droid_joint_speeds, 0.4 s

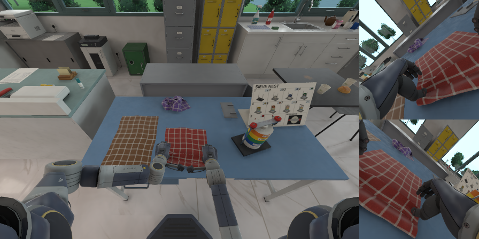R joints 39 -19 -40 95 -24 -24 14, 464 -140 837, 34 -2 -94, 94 -6 34, 40, tips 15 19 124, 21 74 126, 4 74 125, -13 75 122, -28 77 109. L joints 39 48 -125 90 -22 -62 104, 482 71 837, 34 -2 -94, -94 6 -34, 40, tips 15 -19 124, 21 -74 126, 4 -74 125, -13 -75 122, -28 -77 109. Torso joints 681. Base. Head 0 48. Camera 111 1 1540, 67 0 -75, 0 -100 0

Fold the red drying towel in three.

[0.03, 0.26, -0.18, 0.02, 0.09, -0.42, 0.07, 0.57, 0.000, 0.000, 0.000, 0.000, 0.005, 0.000, 0.000, 0.002, 0.000, 0.000, 0.002, 0.000, 0.000, 0.004, 0.000, -0.06, 0.13, 0.17, 0.01, 0.38, 0.08, -0.23, 0.57, 0.000, 0.000, 0.000, 0.000, -0.005, 0.000, 0.000, -0.002, 0.000, 0.000, -0.002, 0.000, 0.000, -0.004, 0.000, 0.000, 0.000, 0.000, 0.000, 0.00, 0.00]
